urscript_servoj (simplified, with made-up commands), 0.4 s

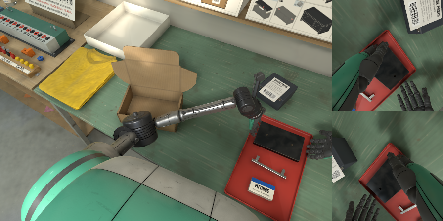R joints 64 34 -50 65 84 -72 94, 638 -134 122, 2 93 -36, 36 -34 -87, 29, tips 55 104 74, 27 143 97, 4 153 103, -18 145 98, -40 123 85. L joints 60 17 -54 79 53 -67 140, 621 -57 125, 29 -89 -36, -24 -43 87, 30, tips 56 -104 74, 27 -143 97, 4 -154 102, -18 -145 98, -40 -123 85. Torso joints 260. Base. Camera 84 -20 838, 41 38 -83, 61 -79 -6
right: servoj([1.1156, 0.5993, -0.8659, 1.1371, 1.4718, -1.2566, 1.6416])
right: rq_move(177)
right: set_thumb([0.055, 0.104, 0.074])
right: set_index([0.027, 0.143, 0.097])
right: set_middle([0.004, 0.153, 0.103])
right: set_ring([-0.018, 0.145, 0.098])
right: set_little([-0.040, 0.123, 0.085])
left: servoj([1.0504, 0.2962, -0.9348, 1.3737, 0.9304, -1.1778, 2.4515])
left: rq_move(176)
left: set_thumb([0.056, -0.104, 0.074])
left: set_index([0.027, -0.143, 0.097])
left: set_middle([0.004, -0.154, 0.102])
left: set_ring([-0.018, -0.145, 0.098])
left: set_little([-0.040, -0.123, 0.085])
set_torso([0.260])
set_base([0.000, 0.000, 0.0000])

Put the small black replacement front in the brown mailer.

right: servoj([1.0889, 0.5835, -0.8711, 1.1277, 1.4579, -1.2226, 1.6352])
right: set_thumb([0.056, 0.103, 0.074])
right: set_index([0.027, 0.143, 0.096])
right: set_middle([0.004, 0.153, 0.102])
right: set_ring([-0.017, 0.145, 0.097])
left: servoj([1.0285, 0.2770, -0.9456, 1.3400, 0.9092, -1.1425, 2.4418])
left: set_thumb([0.055, -0.104, 0.075])
left: set_little([-0.040, -0.122, 0.086])
set_base([0.000, 0.000, 0.0001])
